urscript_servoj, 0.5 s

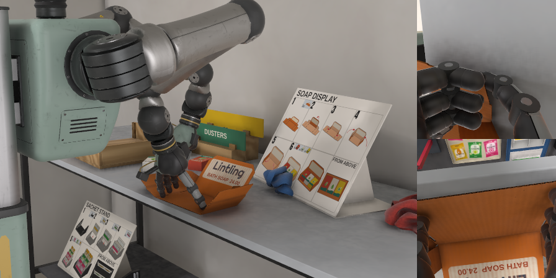R joints 107 -3 -118 128 -70 -25 130, 392 10 21, 42 5 -91, 1 100 6, 126, tips 0 -76 145, 23 75 146, 0 74 147, -23 74 147. L joints 107 21 -130 90 -71 36 -27, 473 188 31, -39 5 -92, 92 4 -39, 0, tips 0 0 145, 23 -11 108, 0 -11 108, -23 -11 108. Torso joints 681. Base. Camera -469 -1183 453, 61 77 -19, 79 -62 0
servoj([1.8605, -0.0440, -2.0542, 2.2298, -1.2250, -0.4310, 2.2633]) # right
rq_move(0) # right
set_thumb([0.000, -0.076, 0.145]) # right
set_index([0.023, 0.075, 0.146]) # right
set_middle([0.000, 0.074, 0.147]) # right
set_ring([-0.023, 0.074, 0.147]) # right
servoj([1.8755, 0.3682, -2.2647, 1.5639, -1.2362, 0.6268, -0.4686]) # left
rq_move(255) # left
set_thumb([0.000, 0.000, 0.145]) # left
set_index([0.023, -0.011, 0.108]) # left
set_middle([0.000, -0.011, 0.108]) # left
set_ring([-0.023, -0.011, 0.108]) # left
set_torso([0.681])
set_base([0.000, 0.000, 0.0000])

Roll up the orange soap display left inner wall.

servoj([1.8294, -0.0591, -2.0878, 2.2041, -1.2152, -0.4612, 2.2778]) # right
rq_move(16) # right
set_thumb([0.000, -0.049, 0.152]) # right
set_index([0.023, 0.031, 0.153]) # right
set_ring([-0.023, 0.073, 0.147]) # right
servoj([1.9212, 0.3054, -2.2950, 1.5638, -1.2533, 0.6661, -0.4298]) # left
set_torso([0.679])
set_base([0.000, 0.000, -0.0002])
